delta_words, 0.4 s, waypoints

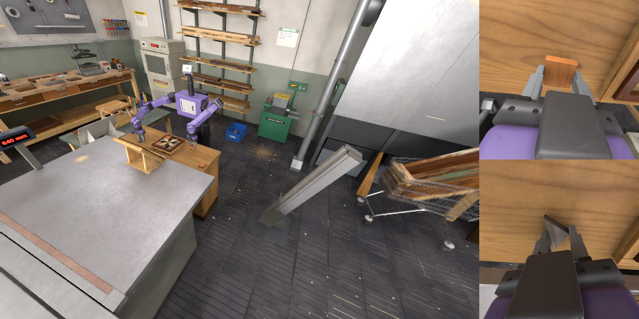R -931 1089 1528, 0 100 0, 99 0 -11, 37. L -376 1049 1437, 1 100 0, -89 1 45, 53. Base. Camera 1115, 6 64 77, 100 -10 0

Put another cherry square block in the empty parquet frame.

R right 0 close 10 L left 136 up 16 away 72 ccw 3 close 10 B500500500
